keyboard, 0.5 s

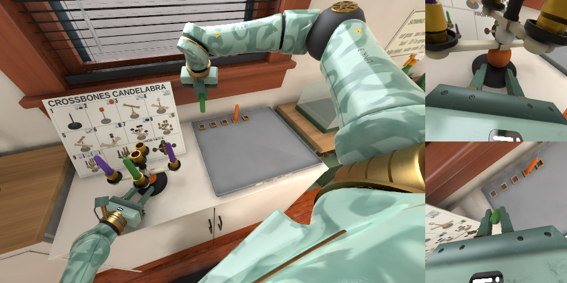R -39 316 516, 1 92 38, 100 0 -4, 17. L -244 526 251, 27 30 91, 96 0 -29, 41. Base. Head -37 48. Camera 553, 0 74 67, 100 0 0

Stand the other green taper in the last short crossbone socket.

R> a100 r1 s70 x5 L> x1
